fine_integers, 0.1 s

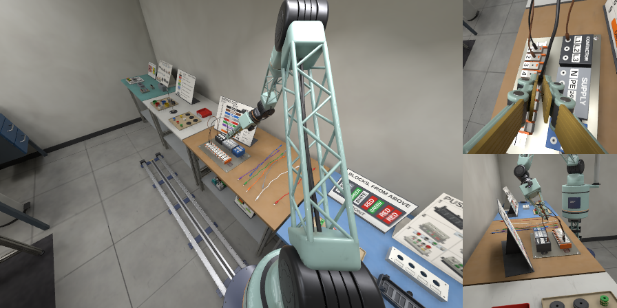R 911 -117 169, 39 54 -75, 40 -83 -39, 8. Base. Head -20 44. Camera 57 181 861, 67 -25 -70, -34 -94 0
91134,-11689,16895,-25055,-4080,-6809,813,0,0,0,-3506,7693

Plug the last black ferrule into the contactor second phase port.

93937,-11011,18795,-25449,-4197,-9111,37,-5,0,1,-3497,7689
